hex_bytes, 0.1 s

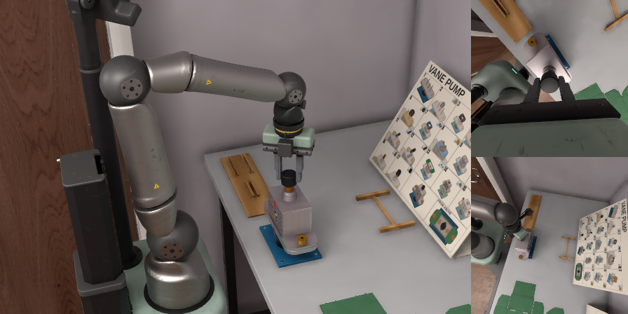R 82 928 1363, 0 100 0, 96 0 -27, 36. Base. Camera 1993, -3 54 84, 100 5 0

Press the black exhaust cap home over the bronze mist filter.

7FC800806800800800C36800800800
